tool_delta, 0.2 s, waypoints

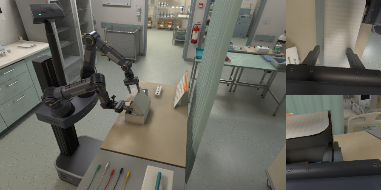R -67 819 1054, 96 1 -29, -29 4 -96, 2. L -49 737 1181, 27 96 -7, -93 28 23, 68. Base. Camera 1771, 1 55 84, 100 -3 0

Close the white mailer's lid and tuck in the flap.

R500500501499499500516 L500501514500500500501 B500500500
